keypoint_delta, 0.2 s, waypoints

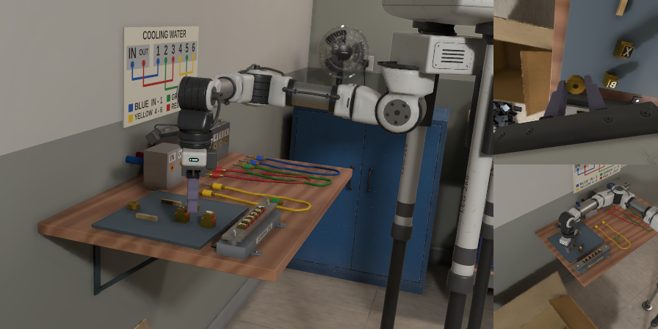R -89 387 1142, 0 100 0, -7 0 100, 29. Base. Camera 470, 1 25 97, 100 -6 0

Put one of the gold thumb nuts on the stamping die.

R534500479520500511482500490 B500500500
